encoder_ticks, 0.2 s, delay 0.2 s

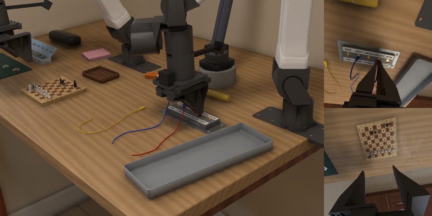R joints 0 25 74 81 88 -2, 398 -296 117, -1 4 -100, -3 100 4, 75. L joints 43 -3 128 56 90 43, 193 138 33, -1 1 -100, 0 100 1, 7. Camera 820 838 481, -54 -72 -42, -78 63 -7
2044,2337,2894,2969,3046,2026,75,2532,2015,3503,2680,3073,2533,7

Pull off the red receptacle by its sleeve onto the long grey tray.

2044,2337,2894,2969,3046,2026,75,2533,1986,3431,2765,3074,2536,0
